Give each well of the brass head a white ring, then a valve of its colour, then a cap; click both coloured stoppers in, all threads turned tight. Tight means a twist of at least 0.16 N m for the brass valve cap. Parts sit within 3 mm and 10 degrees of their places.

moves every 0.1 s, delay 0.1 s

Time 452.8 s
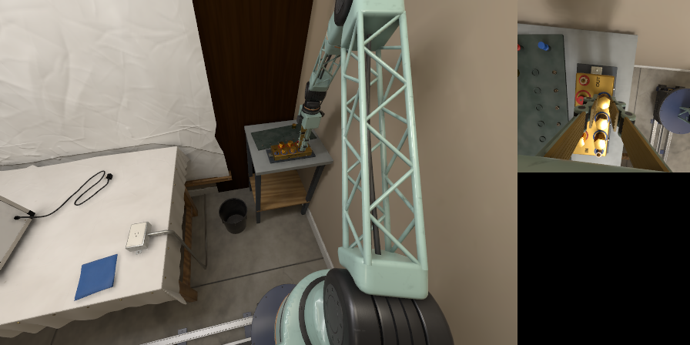C550 R566693465500600500500500400028e560516392

R500500500500540500500
R500500500500540500500
R500500500500540500500
R500500500500540500500
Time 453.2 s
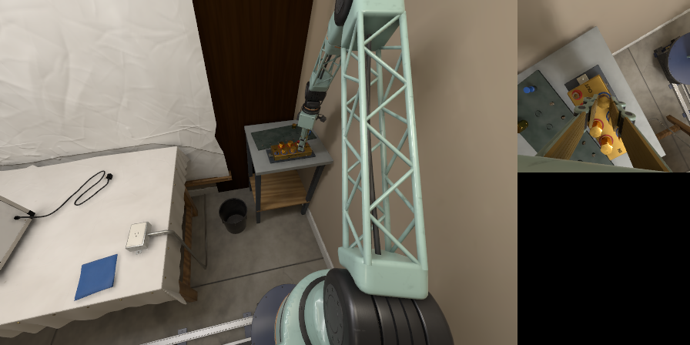C550 R566693465500600500442500418028e560516392

R500500499500540500500
R500500499500540500500
R500500499500540500500
R500500499500540500500
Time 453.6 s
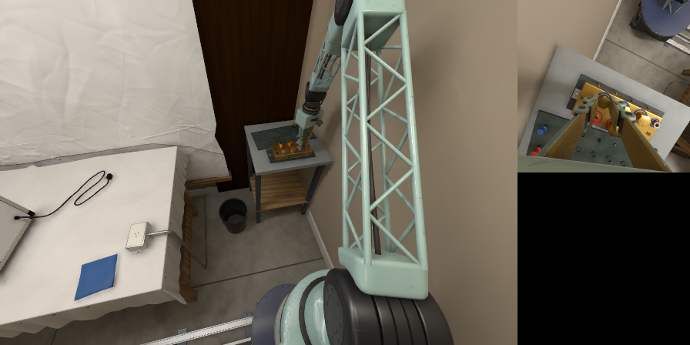C550 R567693465500600500406500466028e560516392

R500500499500540500500
R499500499500540500500
R499500499500539500500
R499500499500540500500
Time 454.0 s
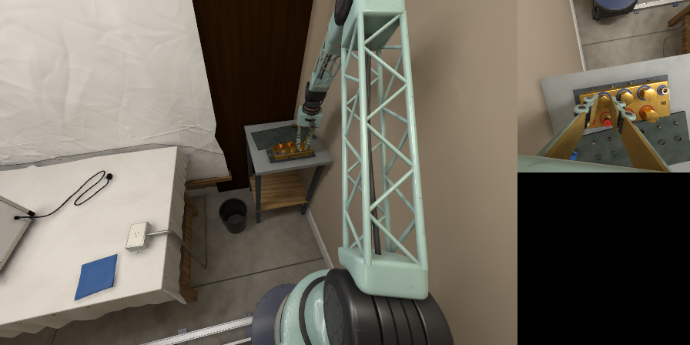C550 R567693465500600500403500526028e560516392

R500500499499540500500
R499500499500540500500
R499500499500540500500
R499500500499540500500
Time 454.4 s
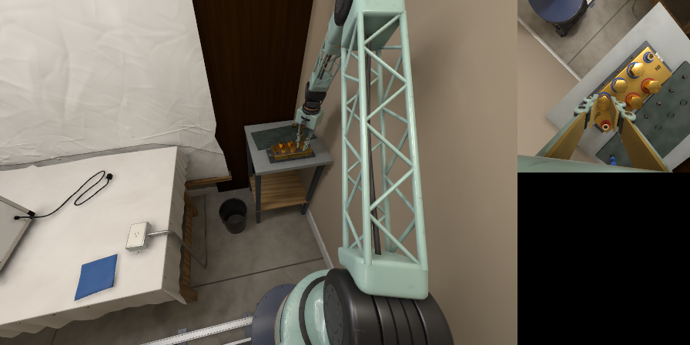C550 R567693465500600501435500576028e560516392

R499500500499540500500
R499500500500540501500
R499500500500540501500
R499500500500540500500
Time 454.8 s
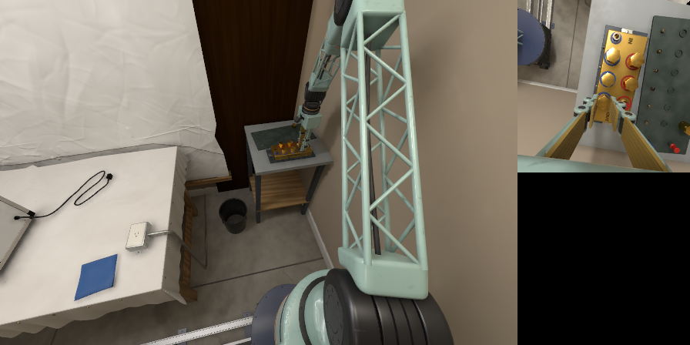C550 R567694465500600500490500600028e560516392

R499500500500537501500
R499500500500528501500
R499500500500520500500
R499500500500517501500
